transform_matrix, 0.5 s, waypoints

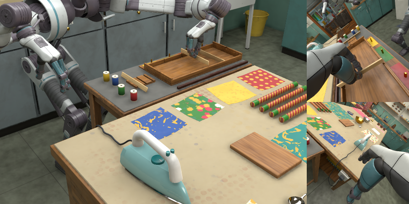R 603 -574 188, 0 0 -100, 100 0 0, 119, tips 21 -14 152, 30 130 154, 6 130 155. L 730 187 64, -2 -5 -100, 29 96 -5, 0, tips 22 -46 152, 31 -66 154, 5 -66 154. Base. Camera 1597 -1317 808, -51 69 -51, 80 60 0
right matrix: 0.001 1.000 0.000 0.603 1.000 -0.001 0.000 -0.574 0.000 0.000 -1.000 0.188; gripper: 0.119; thumb: 0.021 -0.014 0.152; index: 0.030 0.130 0.154; middle: 0.006 0.130 0.155
left matrix: -0.957 0.288 -0.019 0.730 0.288 0.956 -0.048 0.187 0.005 -0.052 -0.999 0.064; gripper: 0.000; thumb: 0.022 -0.046 0.152; index: 0.031 -0.066 0.154; middle: 0.005 -0.066 0.154
base: 0.000 0.000 0.000

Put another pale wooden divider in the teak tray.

left matrix: -0.958 0.287 -0.019 0.731 0.288 0.957 -0.045 0.190 0.005 -0.049 -0.999 0.060; thumb: 0.025 -0.067 0.144; index: 0.029 -0.051 0.148; middle: 0.006 -0.057 0.150
